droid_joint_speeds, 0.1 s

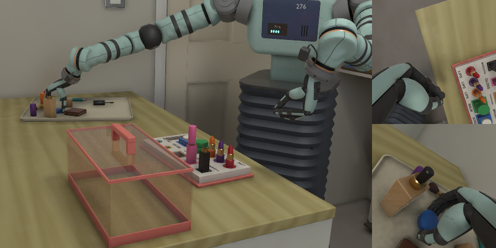R joints 31 61 -20 51 53 -79 99, 467 -686 816, 0 0 -100, 13 -99 0, 35, tips 13 15 105, 20 62 105, 5 62 105. L joints 68 21 -14 46 100 -123 146, 623 113 954, -9 -88 -47, -4 -47 88, 0, tips 10 -34 103, 18 -39 104, 3 -42 105. Torso joints 263. Base. Camera 1614 347 1195, -87 -41 -27, -43 90 4

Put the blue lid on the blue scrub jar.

[-0.01, 0.00, 0.00, 0.01, 0.00, -0.01, 0.01, 0.78, 0.000, 0.016, -0.005, 0.000, 0.000, 0.000, 0.000, 0.000, 0.000, 0.00, 0.00, 0.00, 0.01, 0.00, 0.00, 0.00, 1.00, 0.000, 0.000, 0.000, 0.000, 0.000, 0.000, 0.000, 0.000, 0.000, 0.000, 0.000, 0.000, 0.00]
